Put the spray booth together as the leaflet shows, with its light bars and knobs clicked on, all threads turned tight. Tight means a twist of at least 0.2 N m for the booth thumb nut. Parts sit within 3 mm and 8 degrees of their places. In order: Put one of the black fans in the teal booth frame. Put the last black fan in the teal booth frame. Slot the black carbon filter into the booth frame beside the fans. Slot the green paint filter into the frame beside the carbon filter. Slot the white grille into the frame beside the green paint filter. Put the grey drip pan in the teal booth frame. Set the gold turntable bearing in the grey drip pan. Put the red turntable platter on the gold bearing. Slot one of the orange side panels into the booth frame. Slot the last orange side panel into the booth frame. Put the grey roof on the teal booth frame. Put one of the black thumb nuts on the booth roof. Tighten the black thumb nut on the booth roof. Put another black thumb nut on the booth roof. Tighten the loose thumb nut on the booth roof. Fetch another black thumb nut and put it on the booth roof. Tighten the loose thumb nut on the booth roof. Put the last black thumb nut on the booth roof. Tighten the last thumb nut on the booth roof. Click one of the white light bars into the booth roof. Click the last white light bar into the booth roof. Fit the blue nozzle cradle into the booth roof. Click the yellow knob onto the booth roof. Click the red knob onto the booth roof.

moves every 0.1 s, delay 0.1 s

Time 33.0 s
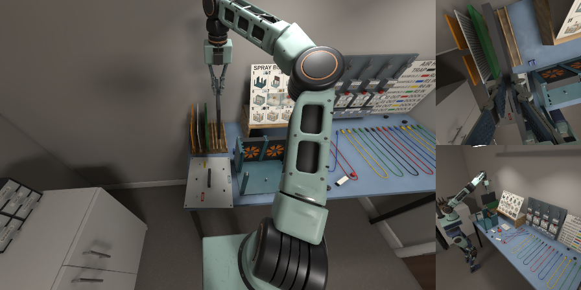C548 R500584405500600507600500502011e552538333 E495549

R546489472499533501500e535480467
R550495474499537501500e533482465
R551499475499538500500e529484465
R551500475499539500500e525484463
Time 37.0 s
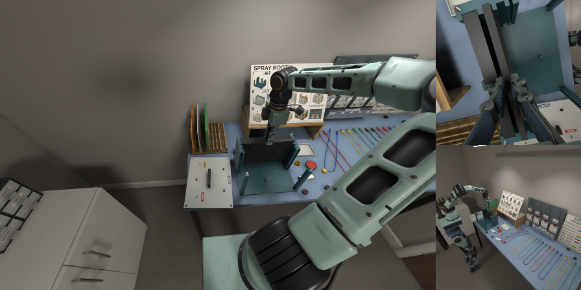C548 R557629374506600501508500400011e589530298 E495549

hold
hold
R500500500500500500511
hold
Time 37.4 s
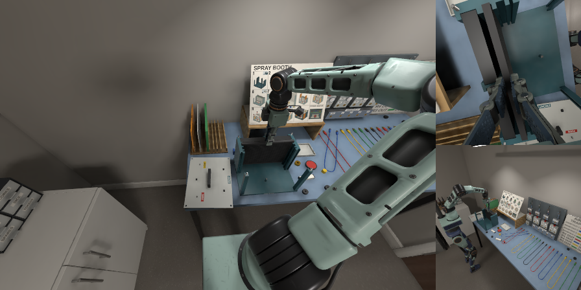C548 R557629374506600501508500400011e589530299 E495549

hold
hold
hold
hold
R484490510500490500508
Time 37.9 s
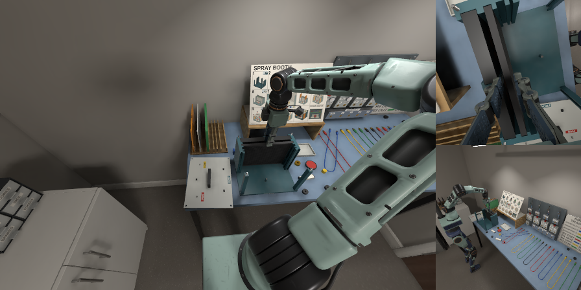C548 R557629374506600501508500400022e589530299 E495549

R467481520500479500500e490506521
R456485526500473500500e487511530
R453493528500471500500e484515536
R453497529500470500500e481516538
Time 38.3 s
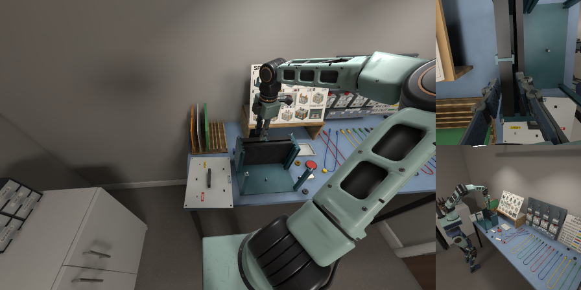C548 R545623381506600502534500406030e586532306 E495549

R452498529500470500500e478517537
R452499528500470500500e476518535
R453498528501470501500e473518533
R453498528501471501500e470518531
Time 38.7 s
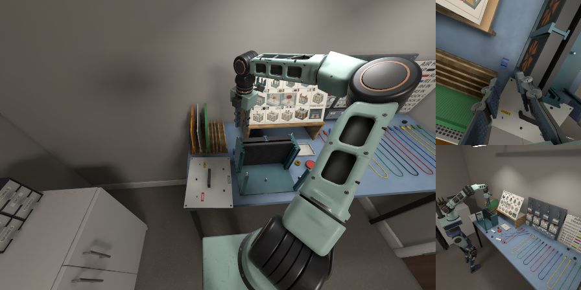C548 R524622393505600504572499430030e576540323 E495549

R452498528501471500500e466519530
R452498528501470500500e463519528
R453499529501470501500e459520527
R455501531501472501500e455521524
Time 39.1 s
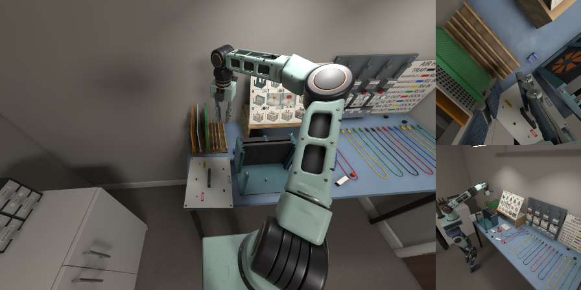C548 R503621405502600505595499469030e561548337 E495549

R458503534501475500500e450522520
R466509537501483500500e446525518
R478514536501491500500e451526512
R490511523
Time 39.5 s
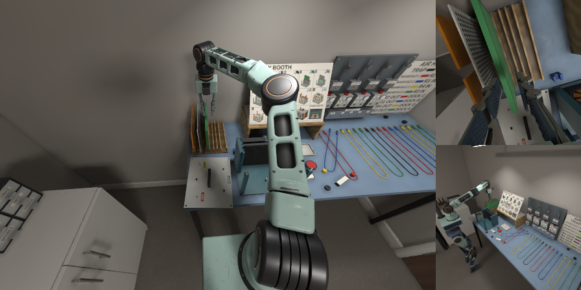C548 R485623420500600505600500505030e538559346 E495549

hold
hold
hold
R500500501501500500500
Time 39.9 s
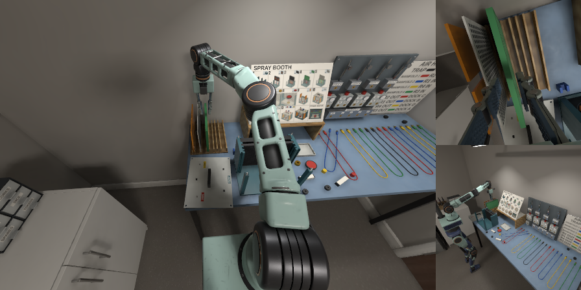C548 R482626426500600505600500508030e530563348 E495549

hold
R500501500
R500508500
R500515500
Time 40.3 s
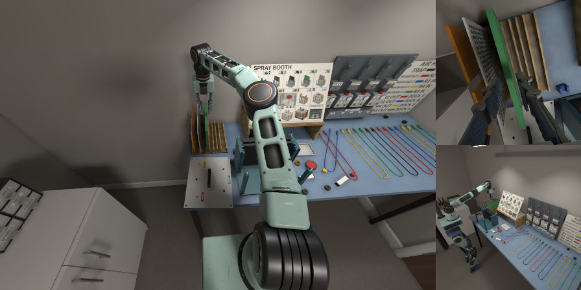C548 R482626426500600506600500508030e530563348 E495549

R500516500
R500514500
hold
R500502501
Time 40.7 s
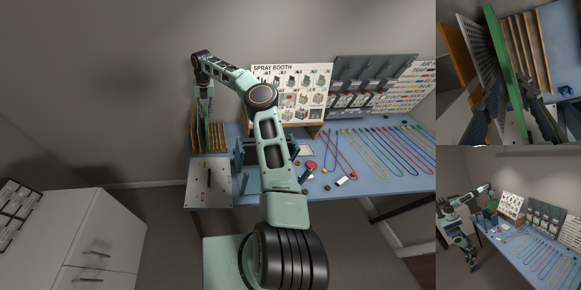C548 R482632426500600506600500508030e532565348 E495549

hold
hold
R500500500500500500470
hold
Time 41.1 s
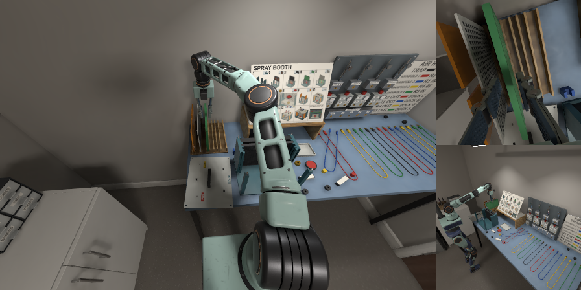C548 R482633426500600506600500508030e532566348 E495549

hold
hold
hold
hold
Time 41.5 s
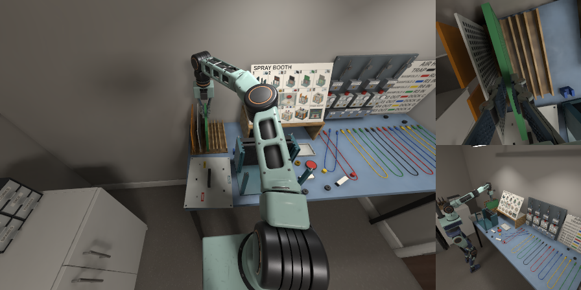C548 R482633426500600506600500508011e532566348 E495549

R501497500
R501484500
R501468498
R502456490e503480494
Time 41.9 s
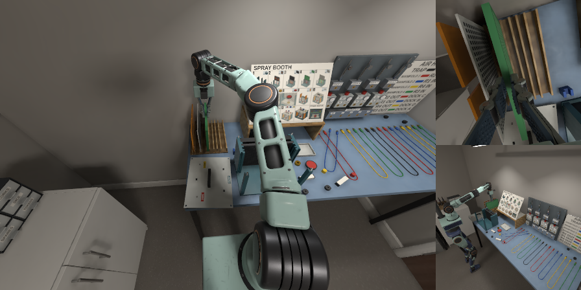C549 R482630426499600506600500508011e531564348 E495549

R505452482e513475491
R508452475e521470488
R509454470e523469486
R510455468e522470484
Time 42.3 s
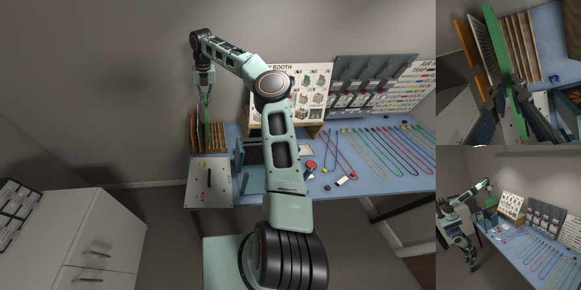C548 R484610419500600507600500508011e537553344 E495549

R512456469499502500500e520472482
R518459469499507500500e523473480
R526464468499512500500
R536473469498519500500
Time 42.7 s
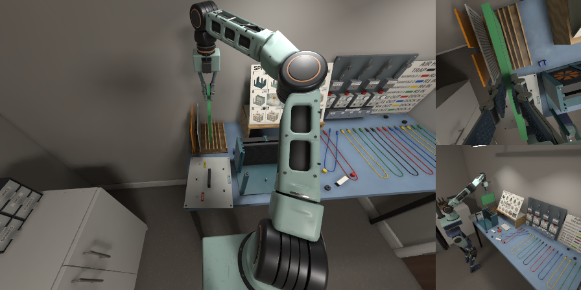C548 R490591405500600507600500503011e548540336 E495549

R543480471498526500500
R547487474499530500500e534480468
R549490476499531500500e532483467
R550491476499532501500e527483465
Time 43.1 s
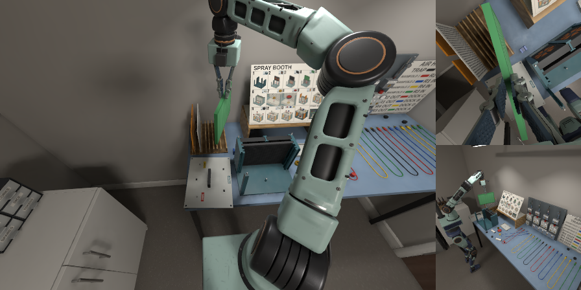C548 R508582393502600507595500468011e562529322 E495549

R550490476499533500500e523483462
R549490476499532500500e519483463
R549491476499532500500e516484462
R549491476499532500500e512486462
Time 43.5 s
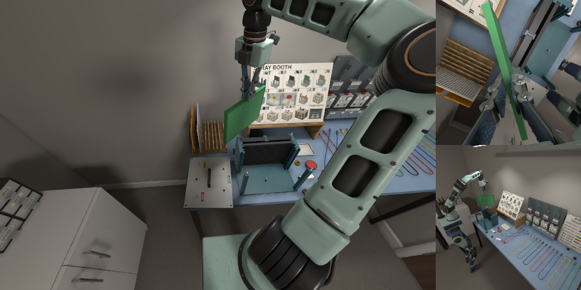C548 R530577382504600505569501427011e573521305 E495549

R549492476499532500500e508487463
R546498477499530500500e507489466
R542507479499527500500e506492470
R526520488499518500500e505498483
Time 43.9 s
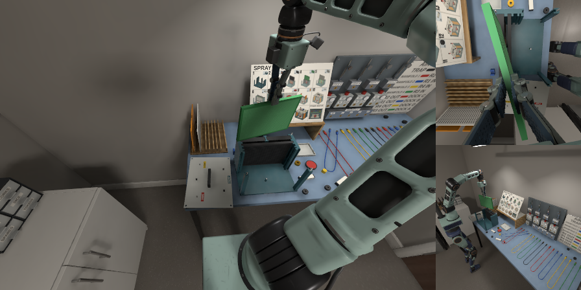C548 R551575372505600502527501404011e578516289 E495549

R509528496499509499500e504502496
R499519501e502502501
R499506501
hold
